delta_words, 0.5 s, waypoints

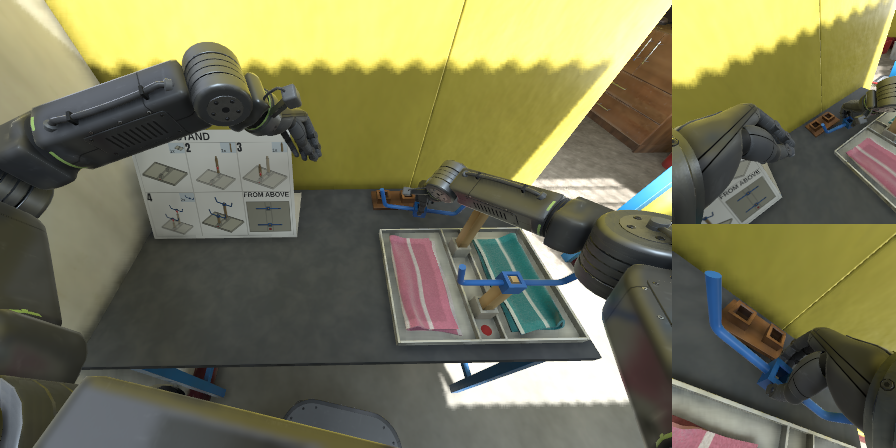R 242 530 510, 0 100 -1, 16 1 99, 29, tips 13 17 105, 18 59 106, 3 59 105, -11 58 102, -23 55 92. L -41 282 407, 42 90 -7, -17 0 -99, 0, tips 13 -37 105, 18 -45 106, 4 -42 105, -11 -42 102, -23 -44 92. Base. Camera 609, 0 77 64, 100 0 0

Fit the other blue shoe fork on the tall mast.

R right 48 up 178 near 54 tipaway 1 ccw 8 close 15t500521494i499487497m500495499r501497499l500501500 L right 0t501496498i500503499m500502499r500500500l500500500 B500500500
